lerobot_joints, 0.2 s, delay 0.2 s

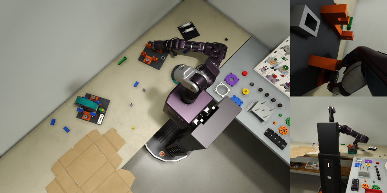R joints 13 63 -36 105 38 -25 -35, 506 -289 36, 63 -32 -70, 45 89 0, 18, tips 12 18 104, 13 61 105, 5 36 62, -8 34 56, -18 33 50. Torso joints 693. Base. Camera -4 305 1305, 21 -20 -96, -70 -71 -1
{"j1.pos": 13.1, "j2.pos": 62.8, "j3.pos": -35.9, "j4.pos": 105.5, "j5.pos": 37.8, "j6.pos": -25.2, "j7.pos": -34.9, "grip.pos": 23, "thumb_x.pos": 12.4, "thumb_y.pos": 17.6, "thumb_z.pos": 104.3, "index_x.pos": 13.1, "index_y.pos": 60.7, "index_z.pos": 104.8, "middle_x.pos": 5.4, "middle_y.pos": 36.2, "middle_z.pos": 62.0, "ring_x.pos": -8.0, "ring_y.pos": 34.1, "ring_z.pos": 55.7, "little_x.pos": -17.6, "little_y.pos": 33.3, "little_z.pos": 49.7, "t1.pos": 692.6, "forward.pos": 0.0, "left.pos": 0.0, "turn_left.pos": 0.0}

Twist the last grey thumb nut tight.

{"j1.pos": 35.1, "j2.pos": 71.0, "j3.pos": -64.7, "j4.pos": 98.8, "j5.pos": 89.2, "j6.pos": -11.6, "j7.pos": -82.3, "grip.pos": 23, "thumb_x.pos": 12.3, "thumb_y.pos": 16.8, "thumb_z.pos": 104.2, "index_x.pos": 13.1, "index_y.pos": 61.5, "index_z.pos": 105.5, "middle_x.pos": 5.7, "middle_y.pos": 36.4, "middle_z.pos": 61.7, "ring_x.pos": -8.0, "ring_y.pos": 33.8, "ring_z.pos": 55.1, "little_x.pos": -18.3, "little_y.pos": 33.4, "little_z.pos": 49.0, "t1.pos": 692.5, "forward.pos": 0.1, "left.pos": 0.1, "turn_left.pos": 0.0}
